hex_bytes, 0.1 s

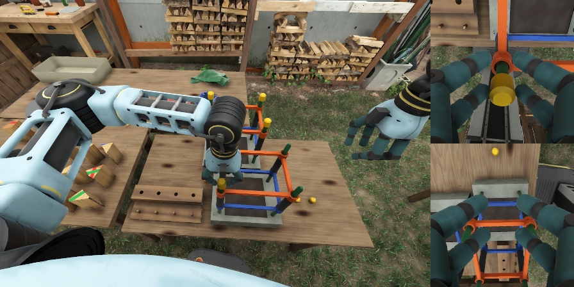R 361 333 237, 0 100 0, -7 0 -100, 25, tips 19 -20 131, 19 21 131, -19 21 130, -19 -20 131. L 18 430 209, 0 100 0, 100 0 -5, 18, tips 19 17 131, 19 -17 131, -19 -20 131, -19 21 131. Base. Camera 798, 0 80 60, 100 0 0

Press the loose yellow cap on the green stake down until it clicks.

800800800800800800C828008008008008008008008008008008008008008007F6800800800ECB8007CB7F280084C7EA8008517EF8007AD7F0800800800
